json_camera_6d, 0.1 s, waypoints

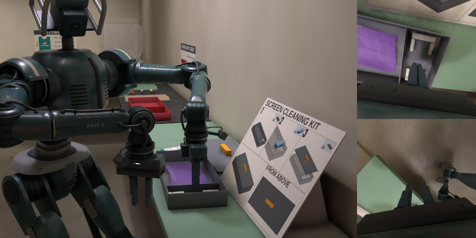R -93 205 1046, 0 97 24, -97 -6 24, 24. L 51 182 1243, 0 97 24, 12 24 -96, 1. Base. Camera 532, 0 -97 -23
{"right": {"position": [-0.093, 0.205, 1.046], "rotation": [-0.251, 0.228, -0.941, -0.968, -0.063, 0.243], "gripper": 0.024}, "left": {"position": [0.051, 0.182, 1.243], "rotation": [0.993, -0.025, 0.116, 0.118, 0.236, -0.964], "gripper": 0.001}, "base": [0.000, 0.000, 0.000]}

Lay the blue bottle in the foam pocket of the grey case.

{"right": {"position": [-0.092, 0.205, 1.046], "rotation": [-0.251, 0.228, -0.941, -0.968, -0.065, 0.243], "gripper": 0.024}, "left": {"position": [0.052, 0.154, 1.250], "rotation": [0.993, -0.026, 0.115, 0.118, 0.232, -0.966], "gripper": 0.005}, "base": [0.000, 0.000, 0.000]}
